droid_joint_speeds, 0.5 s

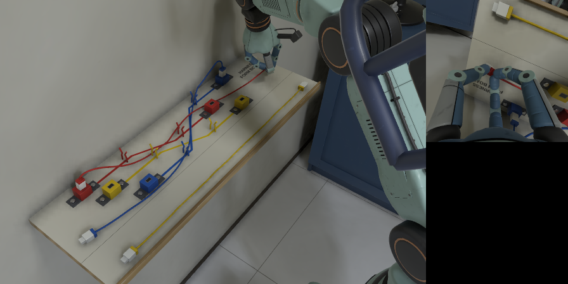R joints 30 28 67 -9 72 -102, 480 -340 38, -10 -24 -97, 23 94 -26, 9, tips 0 -24 147, 7 -3 139, -6 -2 139. Torso joints 112. Base. Camera 65 558 728, 39 -60 -70, -84 -55 0

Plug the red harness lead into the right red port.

[0.04, 0.17, -0.44, 0.04, 0.24, -0.09, 0.91, 0.000, 0.000, 0.000, 0.000, 0.000, 0.000, 0.000, 0.000, 0.000, 0.000, 0.000, 0.000, 0.000]
